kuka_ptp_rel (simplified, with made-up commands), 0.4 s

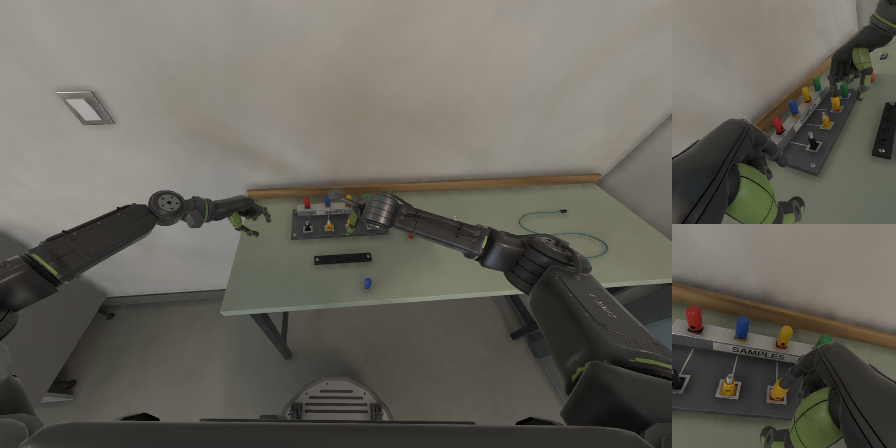R joints 63 28 -78 98 30 -70 92, 553 -38 67, 9 31 -95, 97 -23 2, 30, tips 15 15 124, 16 75 125, 7 43 74, -9 40 66, -22 39 60. L joints 57 62 -71 90 121 -36 -32, 518 219 94, 0 -45 -89, -77 57 -29, 22, tips 15 -21 124, 15 -73 125, 6 -44 74, -10 -40 66, -21 -39 60. Torso joints 472. Base. Camera 98 2 579, 66 0 -75, 1 -100 0

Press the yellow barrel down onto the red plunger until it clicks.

R: PTP_REL {A1 0.37, A2 -0.02, A3 0.25, A4 0.07, A5 0.46, A6 -0.33, A7 -0.26}
R: GRIP(34.0)
R: SET_index({index_x -0.7, index_y 3.2, index_z 0.1})
